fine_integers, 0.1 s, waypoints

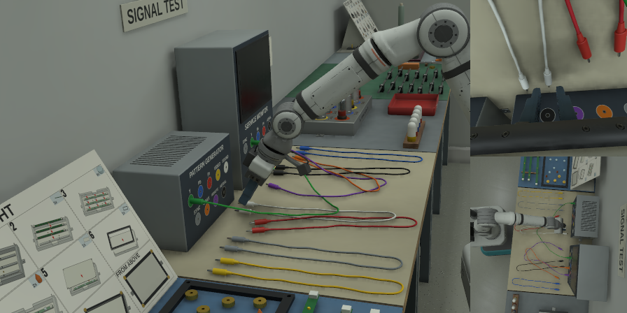R 672 -43 45, 50 -6 -86, 12 99 0, 23. Camera 380 1316 631, 21 -92 -33, -98 -20 -7
67158,-4305,4452,1625,26061,-407,2282

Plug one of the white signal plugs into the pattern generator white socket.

67159,-4305,2952,1622,26061,-411,2282
